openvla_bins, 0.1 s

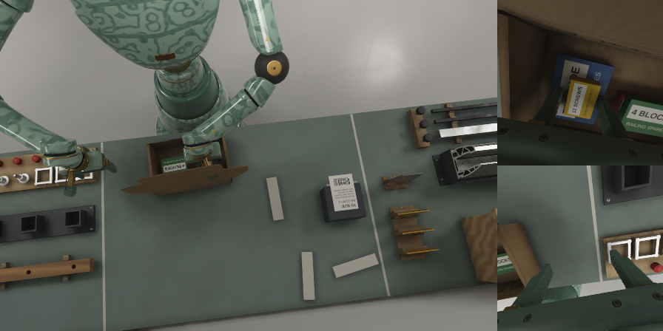R -462 20 1046, 1 26 97, -98 18 -4, 88. L -143 -14 1166, 0 24 97, -98 18 -4, 52. Base. Camera 1160, 0 -25 -97

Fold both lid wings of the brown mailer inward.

132 130 124 121 134 106 186 128 123 111 128 128 128 121 128 128 128
